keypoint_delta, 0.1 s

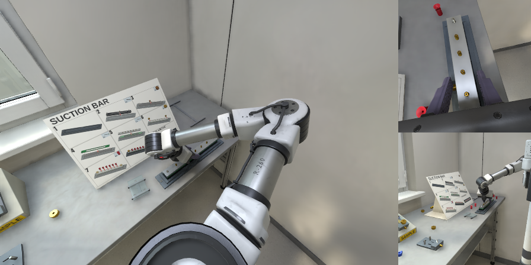R -29 550 414, 47 77 43, 68 0 -73, 42. Base. Head -9 46. Camera 598, 0 72 70, 100 0 0

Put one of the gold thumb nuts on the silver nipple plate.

R500497500 B500500500
